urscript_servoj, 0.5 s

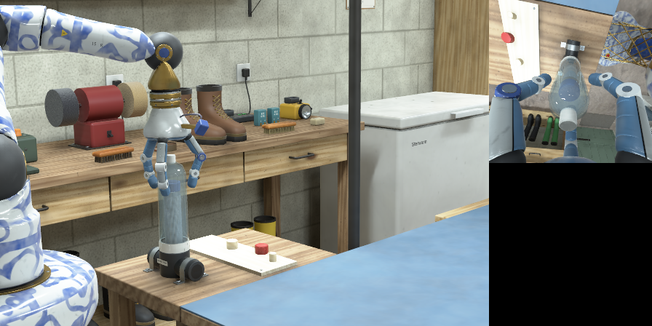R joints -74 53 -89 110 55 76 168, 461 105 182, 1 -1 -100, -94 34 -1, 66, tips 0 -42 146, 36 19 147, -34 22 146. Torso joints 574. Base. Camera -404 -1121 515, 64 74 -19, 76 -66 -2
servoj([-1.2876, 0.9319, -1.5467, 1.9197, 0.9629, 1.3333, 2.9385])
rq_move(136)
set_thumb([0.000, -0.042, 0.146])
set_index([0.036, 0.019, 0.147])
set_middle([-0.034, 0.022, 0.146])
set_torso([0.574])
set_base([0.000, 0.000, 0.0000])

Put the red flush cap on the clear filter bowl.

servoj([-1.1558, 0.7402, -1.4064, 1.6501, 0.7385, 1.3881, 2.2294])
rq_move(167)
set_thumb([0.000, -0.032, 0.146])
set_index([0.026, 0.015, 0.147])
set_middle([-0.026, 0.015, 0.147])
set_base([0.000, 0.000, 0.0001])
